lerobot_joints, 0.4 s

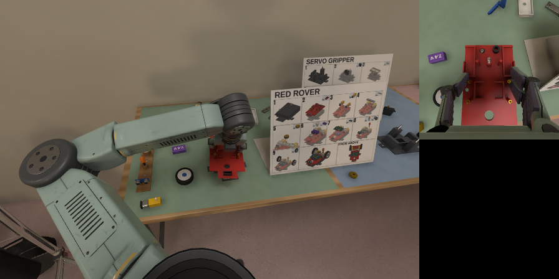R joints -48 91 76 136 107 93 -76, 650 -126 120, 47 -7 -88, -16 -99 0, 82. Torso joints 618. Base. Head -8 45. Camera 236 -11 571, 70 -10 -71, -14 -99 0
{"j1.pos": -48.2, "j2.pos": 91.2, "j3.pos": 75.7, "j4.pos": 135.7, "j5.pos": 106.6, "j6.pos": 93.1, "j7.pos": -76.4, "grip.pos": 68, "t1.pos": 618.3, "forward.pos": 0.0, "left.pos": 0.0, "turn_left.pos": 0.0, "pan.pos": -8.0, "tilt.pos": 44.9}

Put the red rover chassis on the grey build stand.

{"j1.pos": -44.9, "j2.pos": 90.4, "j3.pos": 82.0, "j4.pos": 140.9, "j5.pos": 113.5, "j6.pos": 96.5, "j7.pos": -92.3, "grip.pos": 58, "t1.pos": 617.8, "forward.pos": 0.0, "left.pos": -0.3, "turn_left.pos": 0.0, "pan.pos": -8.0, "tilt.pos": 44.9}
